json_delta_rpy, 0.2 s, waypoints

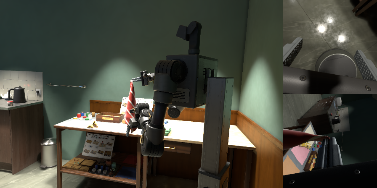R 580 -113 1351, 95 24 -19, 19 5 98, 2. L 395 87 1001, 37 -17 -91, -41 -91 0, 104. Base. Camera -395 1103 1423, 59 -80 -12, -80 -60 3

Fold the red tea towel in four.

{"right": {"position": {"x": -0.9, "y": -0.5, "z": 0.9}, "rotation": {"roll": 0.1, "pitch": -0.1, "yaw": 0.0}, "grip": 0.03}, "left": {"position": {"x": -0.7, "y": 0.1, "z": 0.3}}, "base": {"forward": -7.4, "left": 0.3, "turn_left": -5.8}}
